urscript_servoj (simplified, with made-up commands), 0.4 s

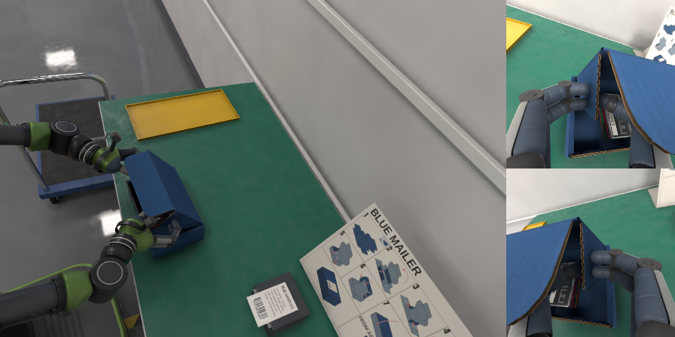R joints -1 -21 87 96 -50 4, 470 -103 142, 89 20 -42, 12 -97 -22, 1, tips 0 -9 129, 12 9 130, -12 9 130. L joints -1 -20 86 95 -52 4, 473 99 142, 88 -23 -42, -15 -97 21, 1, tips 0 9 129, 12 -9 129, -12 -9 129. Torso joints 796. Base. Camera 332 -519 913, 43 48 -76, 85 -50 16
right: servoj([-0.0218, -0.3609, 1.5137, 1.6825, -0.8786, 0.0644])
right: rq_move(253)
right: set_thumb([0.000, -0.009, 0.129])
right: set_index([0.012, 0.009, 0.130])
right: set_middle([-0.012, 0.009, 0.130])
left: servoj([-0.0104, -0.3462, 1.5045, 1.6534, -0.9156, 0.0758])
left: rq_move(253)
left: set_thumb([0.000, 0.009, 0.129])
left: set_index([0.012, -0.009, 0.129])
left: set_middle([-0.012, -0.009, 0.129])
set_torso([0.796])
set_base([0.000, 0.000, 0.0000])

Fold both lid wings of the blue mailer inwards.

right: servoj([-0.0014, -0.1939, 0.9324, 2.1208, -1.1811, -0.8435])
right: rq_move(255)
right: set_thumb([0.000, -0.001, 0.123])
right: set_index([0.012, 0.004, 0.128])
right: set_middle([-0.012, 0.002, 0.127])
left: servoj([0.0133, -0.1776, 0.9168, 2.0859, -1.2093, -0.8282])
left: rq_move(255)
left: set_thumb([0.000, 0.002, 0.124])
left: set_index([0.012, -0.004, 0.128])
left: set_middle([-0.012, -0.004, 0.127])
set_base([0.000, 0.000, -0.0001])
